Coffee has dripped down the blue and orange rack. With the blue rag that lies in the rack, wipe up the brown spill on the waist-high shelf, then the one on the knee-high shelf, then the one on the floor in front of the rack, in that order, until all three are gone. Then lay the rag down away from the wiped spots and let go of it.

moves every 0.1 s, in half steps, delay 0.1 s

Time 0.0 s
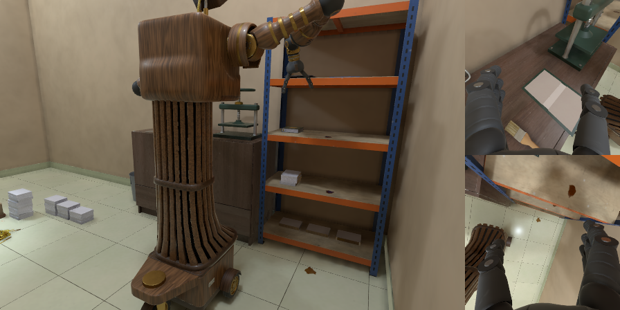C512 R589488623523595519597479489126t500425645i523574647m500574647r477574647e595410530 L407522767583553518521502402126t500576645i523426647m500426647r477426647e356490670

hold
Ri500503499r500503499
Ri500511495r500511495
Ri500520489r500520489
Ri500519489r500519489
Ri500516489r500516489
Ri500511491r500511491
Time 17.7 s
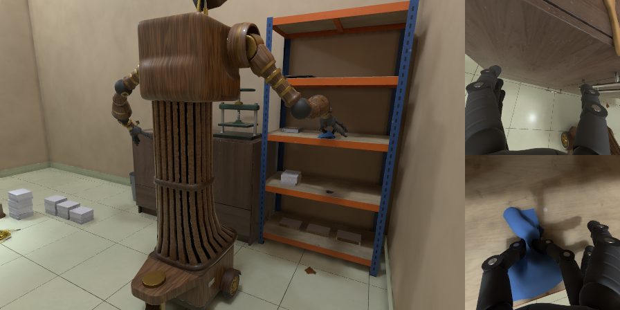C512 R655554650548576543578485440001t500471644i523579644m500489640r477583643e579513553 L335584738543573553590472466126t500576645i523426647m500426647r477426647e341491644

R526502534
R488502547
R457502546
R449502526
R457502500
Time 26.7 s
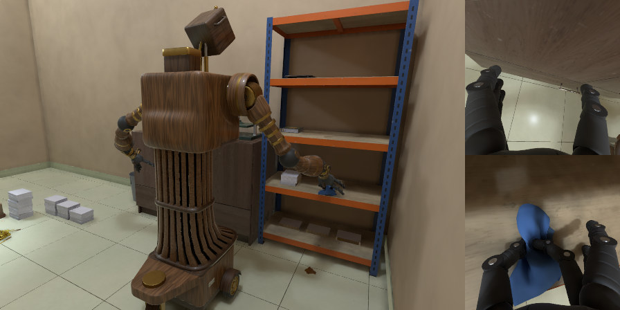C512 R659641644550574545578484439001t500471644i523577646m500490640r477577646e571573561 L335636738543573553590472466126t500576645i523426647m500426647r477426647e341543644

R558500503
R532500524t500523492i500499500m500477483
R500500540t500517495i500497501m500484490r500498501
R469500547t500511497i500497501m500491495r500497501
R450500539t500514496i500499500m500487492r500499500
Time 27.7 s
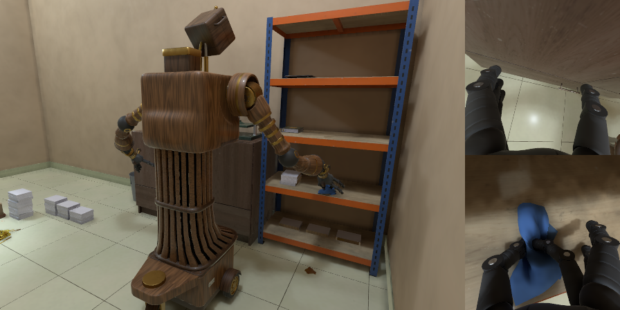C512 R658641646550574544578484439001t500471644i523577646m500490640r477577645e571573564 L336636738543573553590472466126t500576645i523426647m500426647r477426647e341543644

R482470445m500475479
R467452452
R456440454
R448442451
R443452448
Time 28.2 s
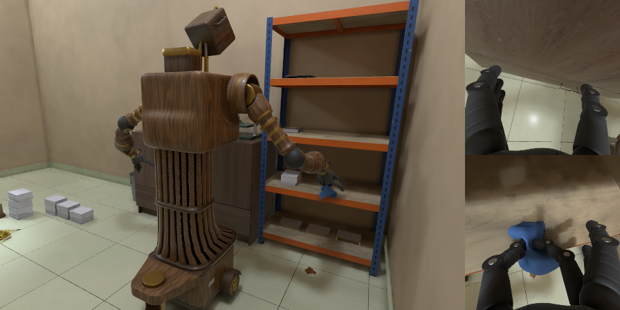C512 R648628630550574544578484439001t500471644i523577646m500490640r477577645e573566534 L336636738543573553590472466126t500576645i523426647m500426647r477426647e341543644

R435472442
R432490440
R439498447
R452498461
R474500478
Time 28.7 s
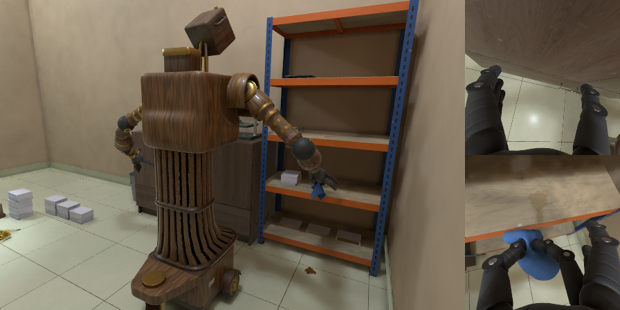C512 R632625616550574544578484439001t500471644i523577646m500490640r477577645e575553516 L336636738543573553590472466126t500576645i523426647m500426647r477426647e341543644

Rt500523491m500477482
Rt500520493m500480486
Rt500514496i500498501m500487492r500497501
Rt500510497m500492496r500498501
R500498500i500499500r500499500
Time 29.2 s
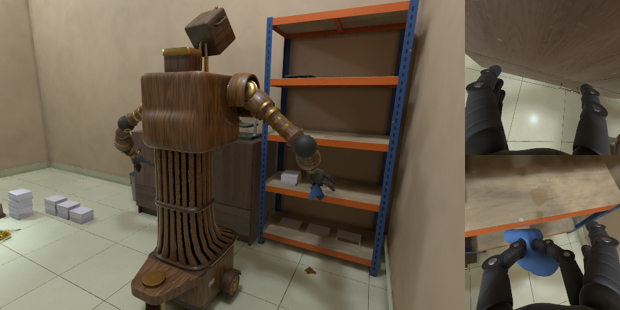C512 R630625615550574544578484439001t500471644i523576646m500490641r477576646e575550513 L336636738543573553590472466126t500576645i523426647m500426647r477426647e341543644

Ri500501499r500501499
hold
Ri500502499
Rr500501500
hold
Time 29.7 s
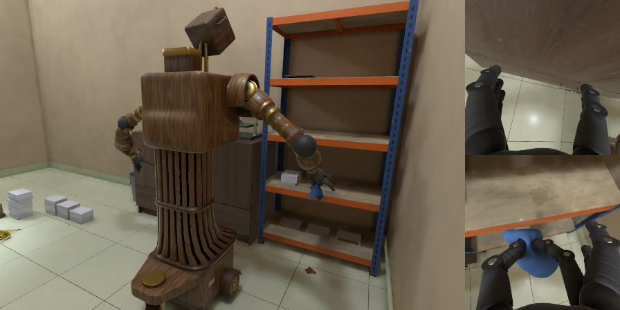C512 R630625615550574544578484439002t500470645i523577645m500490641r477576645e575550513 L336636738543573553590472466126t500576645i523426647m500426647r477426647e341543644

hold
hold
hold
hold
hold
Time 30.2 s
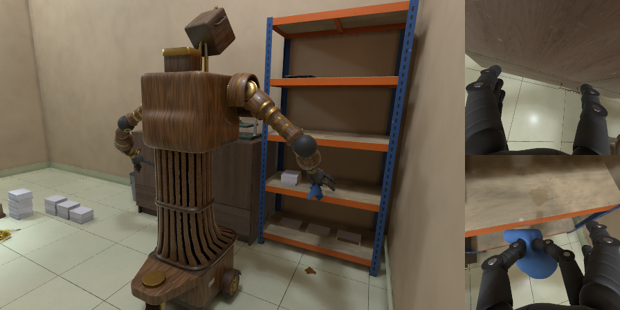C512 R630625615550574544578484439002t500470645i523577645m500490641r477577645e575550513 L336636738543573553590472466126t500576645i523426647m500426647r477426647e341543644

hold
hold
hold
hold
hold
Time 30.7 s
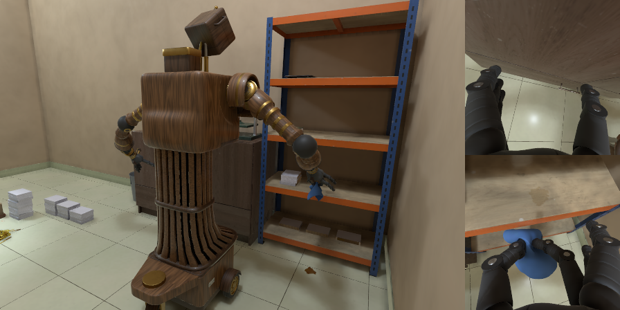C512 R630625615550574544578484439002t500470645i523577645m500490641r477577645e575550513 L336636738543573553590472466126t500576645i523426647m500426647r477426647e341543644

hold
hold
hold
hold
R500502500 L500502500
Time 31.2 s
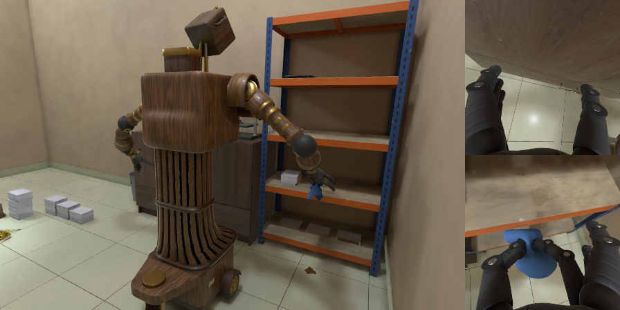C512 R630625615550574544578484439002t500470645i523577645m500490641r477577645e575550513 L336636738543573553590472466126t500576645i523426647m500426647r477426647e341543644

R500510500e500510500 L500510500e500510500
R500518500e503518499 L500518500e498518499
R500526500e503526499 L500526500e498526499
R500532500e500532500 L500532500e498532499
R500540500e497540501 L500540500e502540501
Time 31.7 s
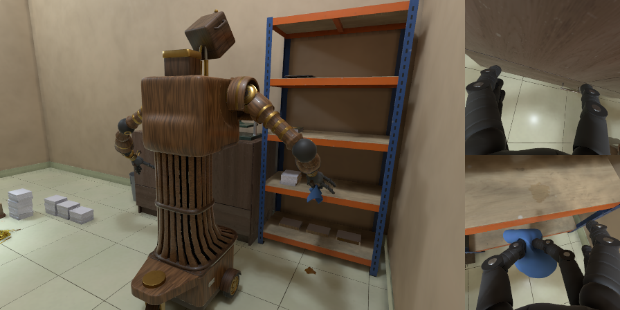C512 R630630615550574544578484439002t500470645i523577645m500490641r477577645e575554513 L336641738543573553590472466126t500576645i523426647m500426647r477426647e341547644

R500546500e493548503 L500546500e506548502
R500548500e492550502 L500548500e508550503
R500544500e494546501 L498546499e506546502
R500536500e501536498 L500538500e500538500
R500536500e503534499 L500534500e497534498
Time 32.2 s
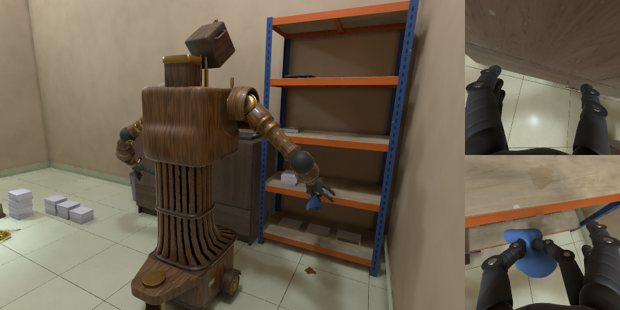C512 R630642615550574544578484439002t500470645i523577645m500490641r477577645e574567514 L336654738543573553590472466126t500576645i523426647m500426647r477426647e342560645

R498538499e501538498 L499536502e498538499
R500540500e500540500 L500540500e500542500
R501542498e500542500 L500542500e502542501
R500540500e500540500 L500540500e500540500
R500540500e500540500 L500540500e500540500
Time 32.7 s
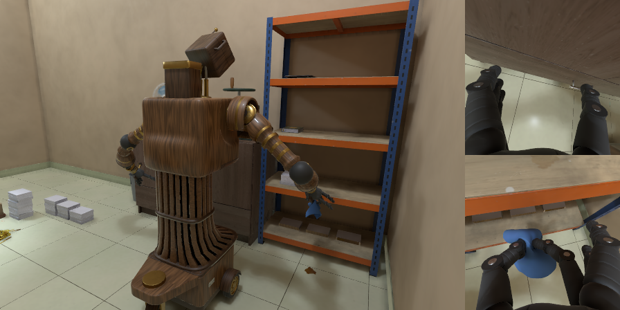C512 R630655615550574544578484439002t500470645i523577645m500490641r477577645e574580514 L336666738543573553590472466126t500576645i523426647m500426647r477426647e342574645

R500538500e501538498 L498538499e498538499
R500540500e500540500 L500540500e500540500
R500538500e500538500 L500540500e500540500
R500536500e503536499 L500538500e498538499
R500538500e501538498 L500538500e498538499
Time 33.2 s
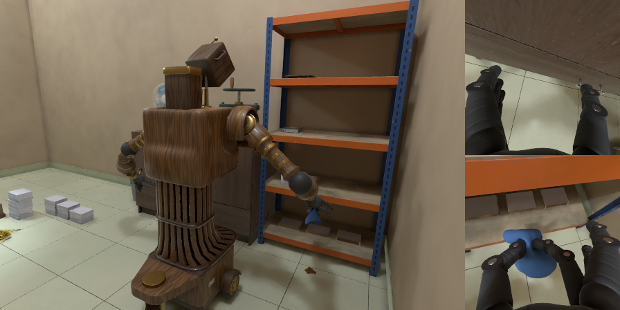C512 R630665615550574544578484439002t500470645i523577645m500490641r477577645e574589514 L336677738543573553590472466126t500576645i523426647m500426647r477426647e342583645

R500542500e497542501 L500542500e500542500
R500540500e500540500 L500540500e500540500
R500538500e501538498 L500538500e498538499
R498538499e501538498 L500538500e498538499
R500542500e498542499 L500542500e502542501
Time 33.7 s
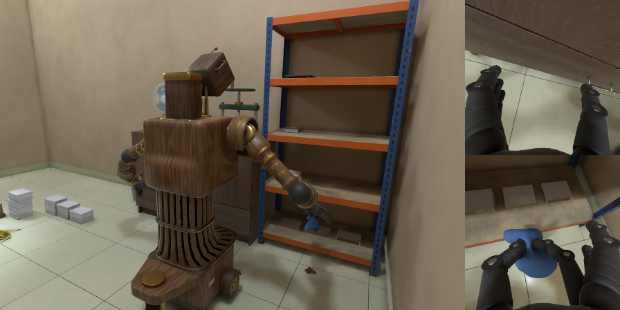C512 R630676615550574544578484439002t500470645i523577645m500490641r477577645e574600514 L336688738543573553590472466126t500576645i523426647m500426647r477426647e342594645

R500540500e500540500 L500540500e500540500
R500538500e501538498 L500538500e498538499
R500540500e500540500 L500540500e500540500
R500540500e500540500 L500540500e500540500
R500538500e501538498 L500538500e498538499
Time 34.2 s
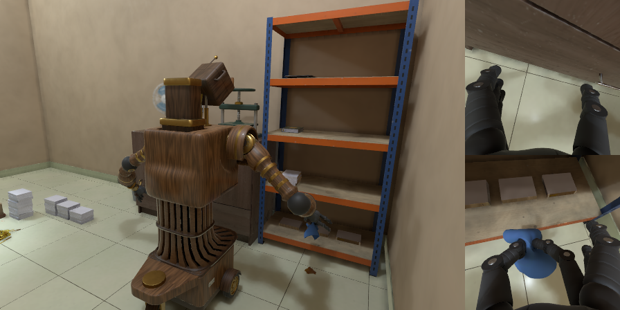C512 R630688615550574544578484439002t500470645i523577645m500490641r477577645e574612514 L336699738543573553590472466126t500576645i523426647m500426647r477426647e342605645

R500536500e503536499 L500536500e498536499
R500532500e506532499 L500532500e494532498
R500524500e509524497 L500524500e491524496
R500516500e507516497 L500516500e494516498
R500508500 L500508500
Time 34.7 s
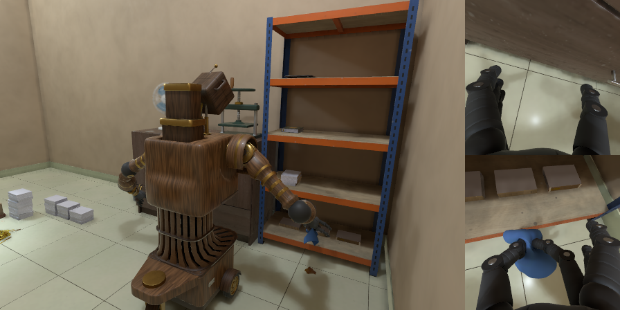C512 R630696615550574544578484439002t500470645i523577645m500490641r477577645e575621513 L336708738543573553590472466126t500576645i523426647m500426647r477426647e341615644

hold
hold
hold
hold
hold
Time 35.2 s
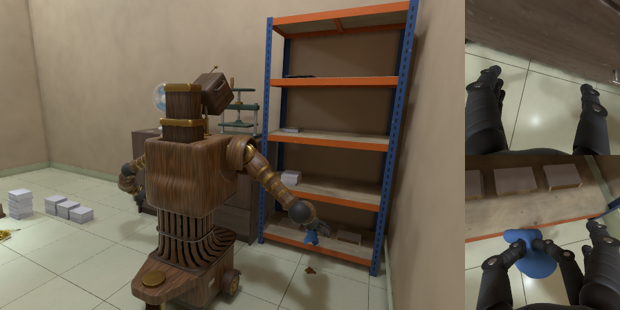C512 R630697615550574544578484439002t500470645i523577645m500490641r477577645e575622513 L336709738543573553590472466126t500576645i523426647m500426647r477426647e341616644

R497526486499504502500
R495554468497508505500
R493574457497512508500
R493584450497514508500
R492592447494514508500
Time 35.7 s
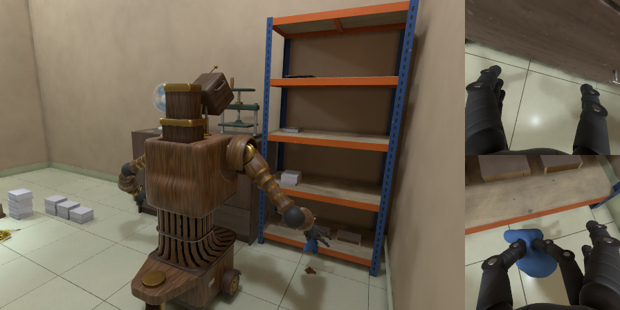C512 R629710607550577539574486434002t500470645i523577645m500490641r477577645e570628513 L336709738543573553590472466126t500576645i523426647m500426647r477426647e341616644

R491592448494514508500
R493592452497512508500
R496590459498510506500t500514496m500488492
R498590470t500512497m500490494
R501588481t500515496m500486491
